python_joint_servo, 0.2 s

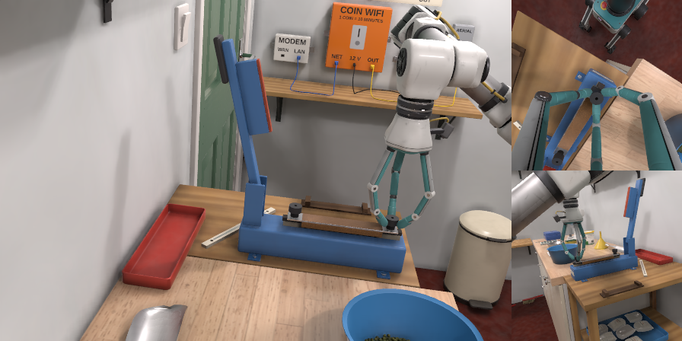R joints 137 7 -84 113 123 -87 8, 412 146 93, 0 0 -100, -15 99 0, 19, tips 0 -16 199, 13 8 199, -14 7 199. Torso joints 167. Camera 439 1080 545, 23 -89 -39, -96 -28 8
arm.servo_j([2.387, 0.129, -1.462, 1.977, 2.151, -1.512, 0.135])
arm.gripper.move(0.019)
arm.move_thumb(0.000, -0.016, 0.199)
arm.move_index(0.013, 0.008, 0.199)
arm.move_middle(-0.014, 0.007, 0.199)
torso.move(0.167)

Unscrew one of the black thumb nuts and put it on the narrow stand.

arm.servo_j([2.272, 0.122, -1.368, 1.983, 2.080, -1.615, -0.497])
arm.gripper.move(0.004)
arm.move_thumb(0.000, -0.004, 0.195)
arm.move_index(-0.004, -0.002, 0.192)
arm.move_middle(0.006, -0.002, 0.191)
torso.move(0.168)
